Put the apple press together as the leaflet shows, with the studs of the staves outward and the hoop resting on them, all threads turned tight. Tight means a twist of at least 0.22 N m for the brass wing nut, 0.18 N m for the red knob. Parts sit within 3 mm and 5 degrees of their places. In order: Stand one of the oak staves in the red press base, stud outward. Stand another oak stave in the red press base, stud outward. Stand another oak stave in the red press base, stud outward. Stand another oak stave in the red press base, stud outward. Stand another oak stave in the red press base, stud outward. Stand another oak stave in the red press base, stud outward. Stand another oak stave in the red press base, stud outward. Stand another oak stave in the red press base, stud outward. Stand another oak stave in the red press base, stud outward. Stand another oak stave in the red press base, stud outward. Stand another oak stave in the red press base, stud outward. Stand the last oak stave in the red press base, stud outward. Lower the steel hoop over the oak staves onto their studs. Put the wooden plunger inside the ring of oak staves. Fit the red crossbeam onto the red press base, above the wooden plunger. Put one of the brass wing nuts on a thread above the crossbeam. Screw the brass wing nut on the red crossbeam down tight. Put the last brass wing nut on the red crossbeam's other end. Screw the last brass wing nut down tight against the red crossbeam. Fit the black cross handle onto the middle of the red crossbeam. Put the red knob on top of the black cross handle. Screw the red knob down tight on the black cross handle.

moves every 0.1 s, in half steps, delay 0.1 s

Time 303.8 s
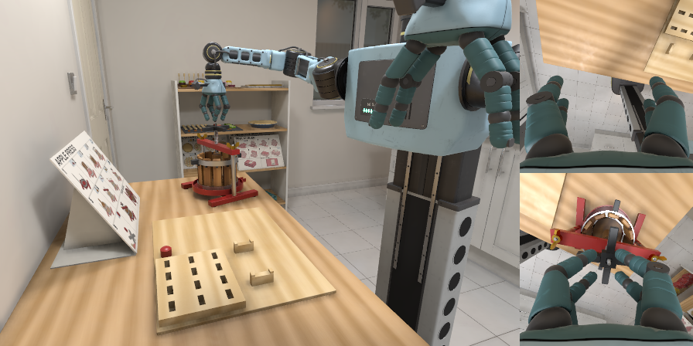C516 R455531543500600500423500564023t519480631i519519631m481520631r481478631e530486555 L545511334500600500448500586112t519566631i519434631m481434631r481566631e616481324

R481504341500476500500t500501500i500499500m500499500r500504501
R480526335500474498500m500499500r500499500
R480540335498472500500t500503499i500497499m500496499r500501499
R482548337498470500500t500499501i500502501m500501501r500500501
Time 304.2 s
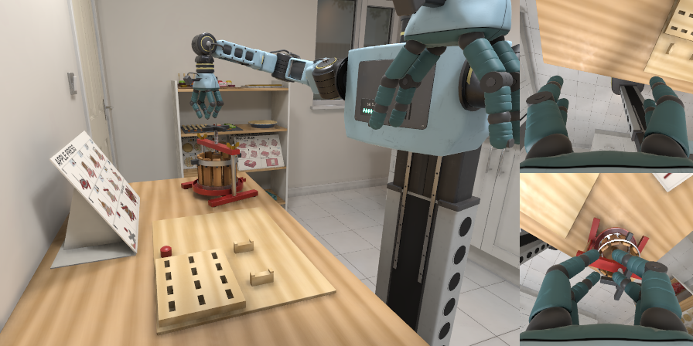C516 R452529520500600501416499554017t519483631i519516630m481517630r481482630e519491552 L545511334500600500448500586112t519566631i519434631m481434631r481566631e616481324

R483556339498470500500
R483562341498470500500e412564429
R481566343498468500500t500499500
R481570345498468502500
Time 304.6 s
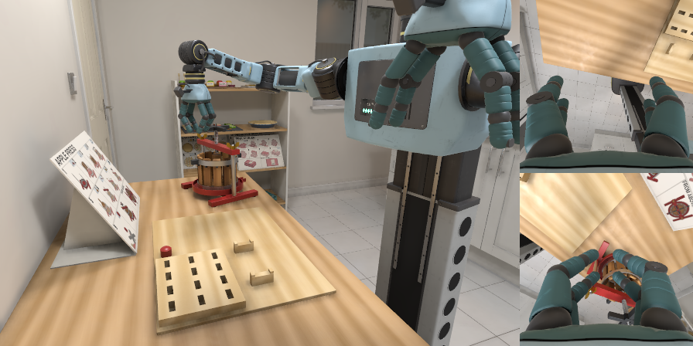C516 R448538494500600501408500540019t519482631i519517631m481517631r481482631e505501543 L545511334500600500448500586112t519566631i519434631m481434631r481566631e616481324

R482574347498468502500i500501500
R484578349498468502500
R482580351500468502500
R483584353500470502500
